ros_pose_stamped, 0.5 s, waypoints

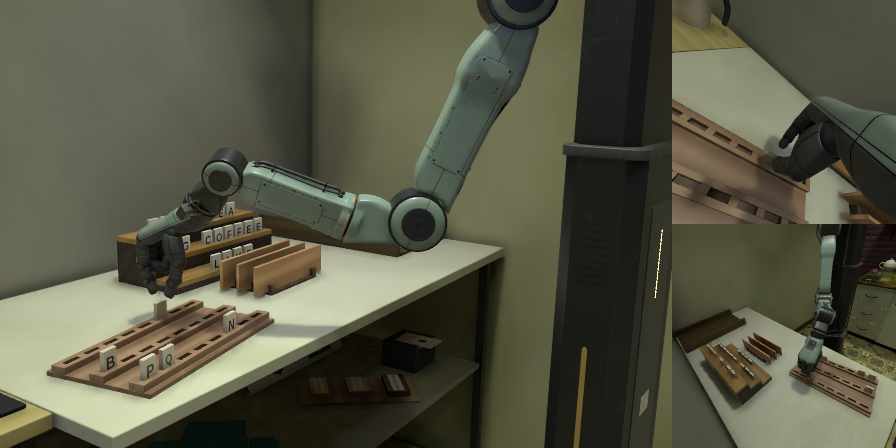R 602 327 78, 5 1 -100, 98 17 5, 7, tips 20 38 149, 21 75 150, 8 52 90, -13 49 79. Base. Camera -456 1198 477, 59 -78 -20, -80 -60 1
pose: {position: {x: 0.6024, y: 0.3265, z: 0.0779}, orientation: {x: 0.645, y: 0.764, z: 0.020, w: 0.017}}
gripper: {position: 0.0067}
thumb: {thumb_x: 0.0196, thumb_y: 0.0377, thumb_z: 0.1487}
index: {index_x: 0.0213, index_y: 0.0749, index_z: 0.1499}
middle: {middle_x: 0.0080, middle_y: 0.0521, middle_z: 0.0896}
ring: {ring_x: -0.0131, ring_y: 0.0487, ring_z: 0.0793}
base: {forward: 0.0000, left: 0.0000, turn_left: 0.000}

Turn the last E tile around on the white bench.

pose: {position: {x: 0.6016, y: 0.3252, z: 0.0771}, orientation: {x: 0.644, y: 0.764, z: 0.020, w: 0.016}}
gripper: {position: 0.0065}
thumb: {thumb_x: 0.0199, thumb_y: 0.0372, thumb_z: 0.1487}
index: {index_x: 0.0209, index_y: 0.0754, index_z: 0.1498}
middle: {middle_x: 0.0079, middle_y: 0.0522, middle_z: 0.0898}
ring: {ring_x: -0.0130, ring_y: 0.0485, ring_z: 0.0787}
